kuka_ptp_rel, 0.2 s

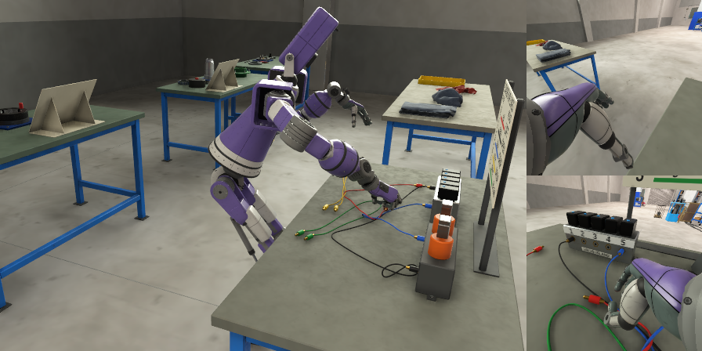R joints 114 75 -120 110 -140 19 -91, 503 -271 35, 8 47 -88, 98 -17 -1, 12, tips 17 27 106, 18 66 108, 7 44 74, -10 41 66. L joints 23 40 36 128 44 -91 54, 438 412 179, 35 -35 -87, -71 -70 0, 96, tips 15 12 123, 21 -106 124, 4 -106 125, -13 -107 122. Torso joints 411. Base. Camera 251 -1912 739, -12 93 -35, 99 14 3

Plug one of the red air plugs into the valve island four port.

R: PTP_REL {A1 -1.48, A2 -1.20, A3 0.81, A4 -1.17, A5 0.32, A6 -1.20, A7 -1.60}
R: GRIP(12.6)
